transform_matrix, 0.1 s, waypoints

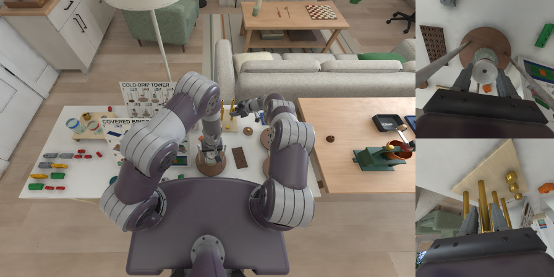R 622 -158 803, 31 56 -77, -87 50 1, 32. L 341 -20 834, 0 0 -100, -10 99 0, 53. Base. Head 0 62. Camera 7 -2 1624, 47 0 -88, 0 -100 0
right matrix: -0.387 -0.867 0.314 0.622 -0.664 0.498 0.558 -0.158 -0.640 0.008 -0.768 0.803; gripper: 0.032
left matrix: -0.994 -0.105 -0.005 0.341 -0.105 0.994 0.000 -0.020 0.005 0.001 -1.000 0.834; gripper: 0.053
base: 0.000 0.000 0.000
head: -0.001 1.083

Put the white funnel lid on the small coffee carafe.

right matrix: -0.392 -0.864 0.315 0.622 -0.664 0.503 0.554 -0.158 -0.637 0.008 -0.771 0.803; gripper: 0.009
left matrix: -0.995 -0.098 -0.003 0.340 -0.098 0.995 0.001 -0.020 0.003 0.001 -1.000 0.832; gripper: 0.067
base: 0.000 -0.001 0.000
head: 0.002 1.072
